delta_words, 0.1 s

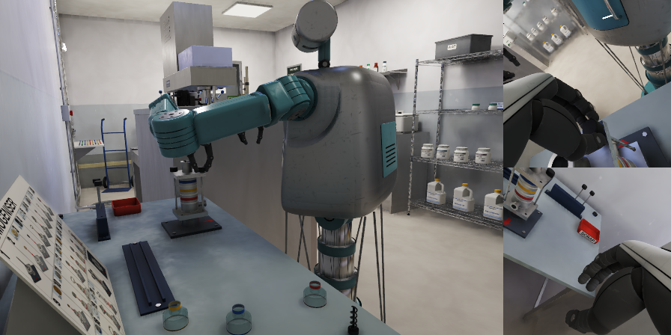R -3 135 1394, 0 100 0, -98 0 -18, 38, tips 14 20 124, 24 73 125, 7 73 125. L -171 186 1061, 0 100 0, -78 0 -63, 16, tips 17 -31 124, 24 -62 125, 6 -63 125. Base. Camera 393, -1 18 98, 100 3 0

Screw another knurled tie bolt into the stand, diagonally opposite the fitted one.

R right 0 tipaway 0t500500500m500500500 L up 1 away 1 cw 21 close 1t500501500i501499500m499499500
